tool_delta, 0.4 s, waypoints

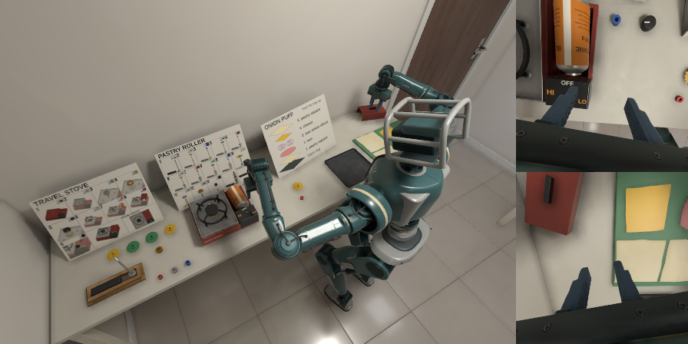R 607 937 1242, -1 100 -1, 64 0 -77, 35. L -47 949 684, -7 99 12, 94 3 33, 69. Base. Camera 1101, -4 76 65, 100 5 0

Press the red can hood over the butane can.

R608445533501500555500 L485518487497485505500 B500500500
